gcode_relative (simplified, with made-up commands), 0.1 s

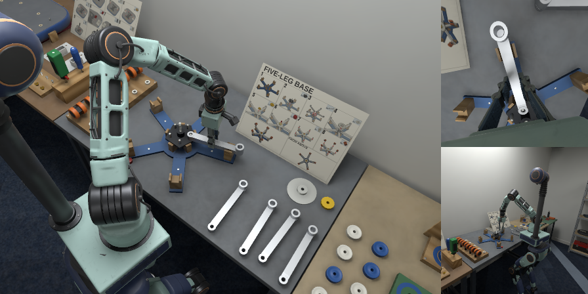R 471 124 83, 0 0 -100, -88 -47 0, 23. Base. Camera -66 -431 1091, 43 41 -80, 73 -68 4

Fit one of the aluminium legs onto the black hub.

G91 G1 X0.0 Y0.0 Z0.5 A0.0 B0.0 C0.0 S0.0
